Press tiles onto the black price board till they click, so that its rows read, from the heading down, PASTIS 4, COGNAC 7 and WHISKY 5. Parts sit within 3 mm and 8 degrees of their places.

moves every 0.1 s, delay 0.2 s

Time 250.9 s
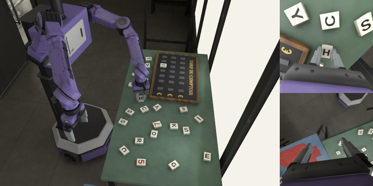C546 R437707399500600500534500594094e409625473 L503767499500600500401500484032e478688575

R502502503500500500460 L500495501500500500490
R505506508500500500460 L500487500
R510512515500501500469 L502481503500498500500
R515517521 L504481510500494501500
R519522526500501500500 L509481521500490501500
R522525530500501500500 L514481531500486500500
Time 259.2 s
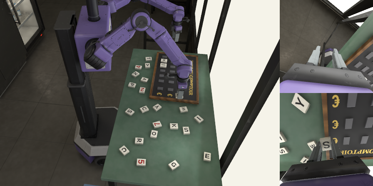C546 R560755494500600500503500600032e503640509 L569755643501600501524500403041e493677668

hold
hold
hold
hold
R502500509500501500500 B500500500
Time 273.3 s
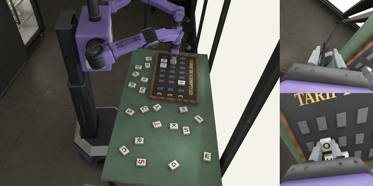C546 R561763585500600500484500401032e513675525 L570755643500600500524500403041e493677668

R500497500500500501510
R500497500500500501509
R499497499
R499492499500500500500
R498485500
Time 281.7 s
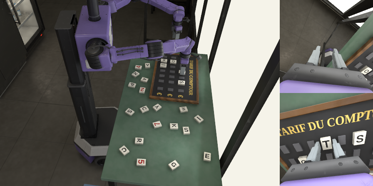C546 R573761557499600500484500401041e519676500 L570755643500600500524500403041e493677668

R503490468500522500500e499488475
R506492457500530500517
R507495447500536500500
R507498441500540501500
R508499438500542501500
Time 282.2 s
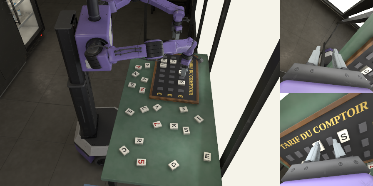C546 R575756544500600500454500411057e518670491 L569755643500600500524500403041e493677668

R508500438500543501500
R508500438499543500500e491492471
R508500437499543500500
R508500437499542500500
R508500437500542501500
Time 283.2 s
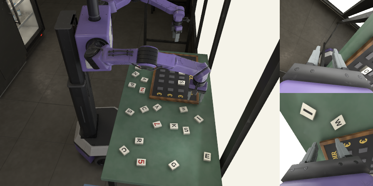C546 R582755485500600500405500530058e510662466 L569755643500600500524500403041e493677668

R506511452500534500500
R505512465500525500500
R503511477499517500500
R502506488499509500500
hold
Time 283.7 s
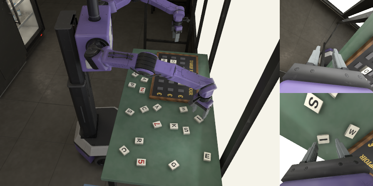C546 R585759462500600501435499576058e509667460 L570755643500600500524500403041e493677668

hold
R499500501500500500500
hold
R500501500
R500508500
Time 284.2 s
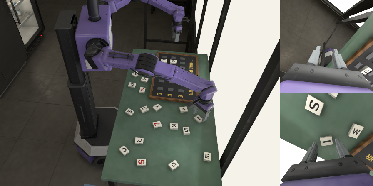C546 R585760460500600500439500579058e510668461 L569755643500600500524500403041e493677668

R500516501
R500519501
R501515500
R500508500
hold
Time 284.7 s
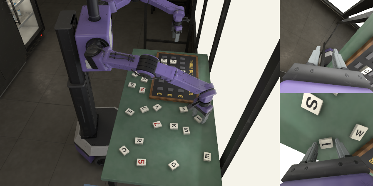C546 R585766460499600500439500579058e511671461 L569755643500600500524500403041e493677668

R499500500
hold
hold
R500500500500500500460
R500500500500500500460
R500500500500500500460
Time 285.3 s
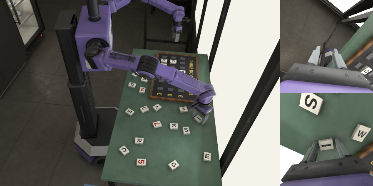C546 R585767460500600500439500579058e511672462 L569755643500600500524500403041e493677668

R500500500500500500490
R500495500500500500490
R500487500500500500490
R499482504500499500500
R498480510500497500500
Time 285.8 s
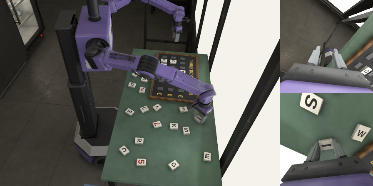C546 R585766460500600500439500579042e511672462 L570755643500600500524500403041e493677668

R496481521500493500500
R494480533500490500500
R492483546500488500500e498481507
R490489555500486500500
R489496561500485500500
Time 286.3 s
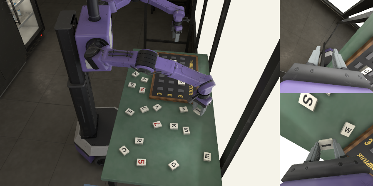C546 R583757469500600500432500573042e509664462 L570755643500600500524500403041e493677668

R489499563501484500500
R489500563501484500500
R489499563500484500500
R488499563500484500500e508498527
R488500563500484500500
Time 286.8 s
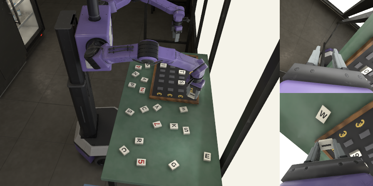C546 R579755498500600500416500554042e511658470 L570755643500600500524500403041e493677668

R489501563501484500500
R489501563501484500500
R489504559500485500500
R490508552500487500500
R493511541501489500500
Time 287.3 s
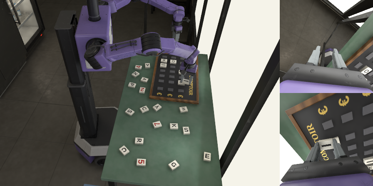C546 R573755528500600500405500530042e514657485 L569755643500600500524500403041e493677668

R495512529501492500500
R497509517501495500500e503509509
R499505508e502506503
R500501502e501503499
hold
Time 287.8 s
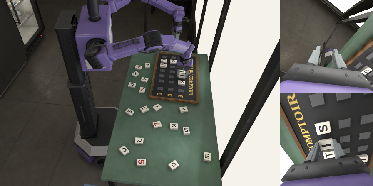C546 R571760544500600500401500516042e516662496 L570755643500600500524500403041e493677668

hold
R500503499499500500500
R500506499
R499508500
R500507500
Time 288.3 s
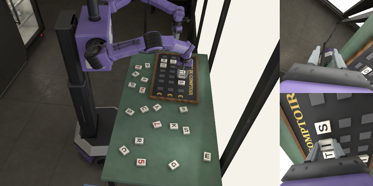C546 R571761544500600500401500516042e517663496 L569755643500600500524500403041e493677668

R500508500
R500510499
R500512500
R500516499
hold
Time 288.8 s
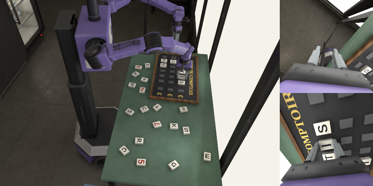C546 R571763544500600500401500516042e517664497 L569755643501600500524500403041e493677668

R500516500
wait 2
R500507500
R500500500
R499498500
R500497500
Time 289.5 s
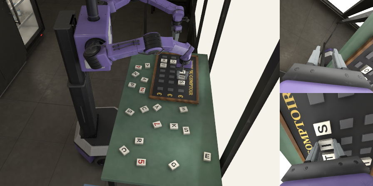C546 R571764544501600500401501516042e517665497 L569755643501600500524500403041e493677668

hold
hold
hold
hold
R500497500500500500510
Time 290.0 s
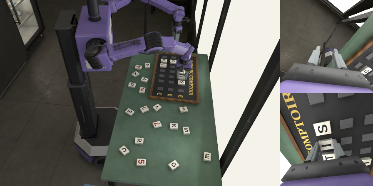C546 R571764544500600500401500516042e517664497 L570755643500600500524500403041e492677668

R500497500500500500509
hold
hold
R499496499
R499488500
R499483496
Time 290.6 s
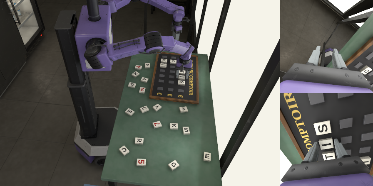C546 R571763544500600500401500516051e517663497 L569755643500600500524500403041e493677668

R499486488
R499489476500499500500
R498492464500498500500e495490470
R498493454500497500497
R497496446500497501500
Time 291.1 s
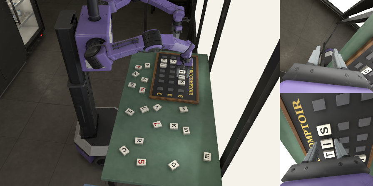C546 R570757540500600500401500515051e515659493 L569755643500600500524500403041e493677668

R496498442500497501500
R496500441500497500500
R496500441500497500500e486499458
R497500440500497500500
R497500440
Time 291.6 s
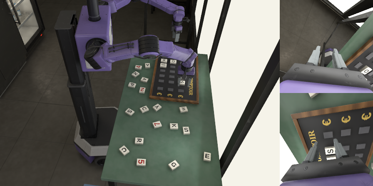C546 R569755515500600500401500511048e511655474 L569755643500600500524500403041e493677668

R497500440499497500500
R497500441499497500500
R496500441499497500500e481508467
R496500440500497501500
R497500440500497500500
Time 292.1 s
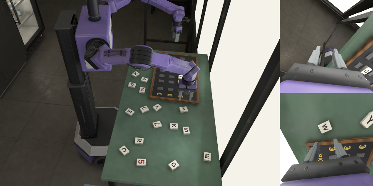C546 R567755487500600500400500506048e503656457 L569755643500600500524500403041e493677668

R497500440500497500500
R497501441499497500500
R497504445
R497509451499498500500e489516484
R498512461500498500500
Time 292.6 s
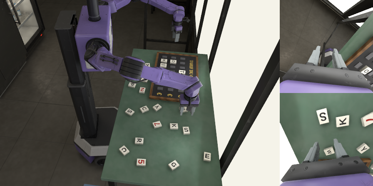C546 R566755458500600501400500501048e493660443 L569755643500600500524500403041e493677668

R498512472500498500500
R499509483
hold
hold
hold
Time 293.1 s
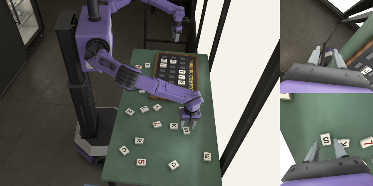C546 R564760441500600501400500498048e490666438 L569755643500600500524500403041e493677668

hold
R500500500
R500505500
R500513500
R500518500
R500517500
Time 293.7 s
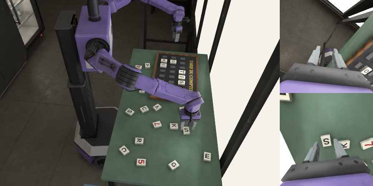C546 R565761441500600500400500498048e490667438 L569755643500600500524500403041e493677668

R500511500
hold
R500501500
hold
hold
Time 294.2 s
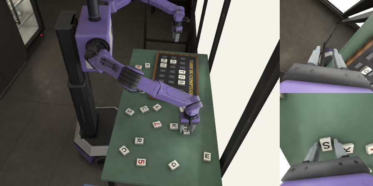C546 R565767441500600500400500498048e492669439 L570755643500600500524500403041e493677668

R500500500500500500460
R500500500500500500460
R500499500500500500461
hold
R500495500
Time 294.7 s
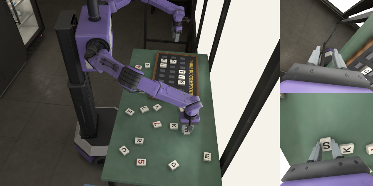C546 R565767441500600500400500498032e492669439 L569755643500600500524500403041e493677668

R500488500
R500482504500501500500
R500481510500505500500
R501481521500510500500
R502481532500514500500
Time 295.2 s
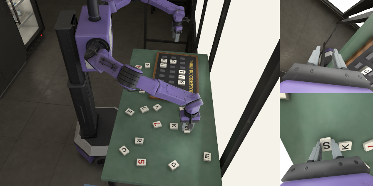C546 R565762441500600500400500499032e491667439 L569755643500600500524500403041e493677668

R503483545500518501500e509482515
R504489554500521501500e514483521
R504495560500523500500e519483527
R504499562500524500500e521484531
R504500562500524500500
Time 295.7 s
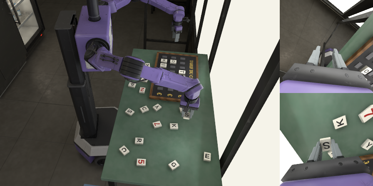C546 R566755460500600500403500526032e494660444 L569755643500600500524500403041e493677668

R504500562501523500500
R505500561501523500500
R505500562501524500500
R505500562500524500500
R504500562500524500500e514497544
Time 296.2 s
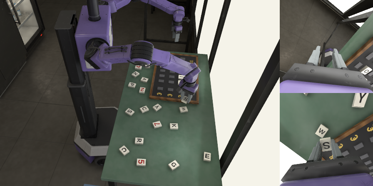C546 R569755489500600500420500560032e504653461 L569755643500600500524500403041e493677668

R504500562500523500500
R504500562501523500500
R505499561501523499500
R504499561501524499500
R504499562500524500500
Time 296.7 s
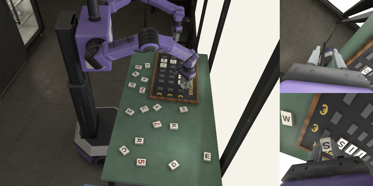C546 R571755519499600499449500586032e511651483 L569755643500600500524500403041e493677668

R504500562500524500500
R504501562500523500500e501518544
R505501561501523499500e501522542
R505504557501522499500
R504508551500520499500
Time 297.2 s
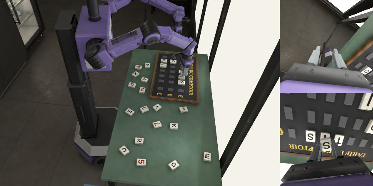C546 R573755548499600499486501599032e513656507 L569755643500600500524500403041e493677668

R503512541500516500500e499534526
R502512529501512500500e501530516
R502509516501508500500e501521508
hold
R501500501500501499500
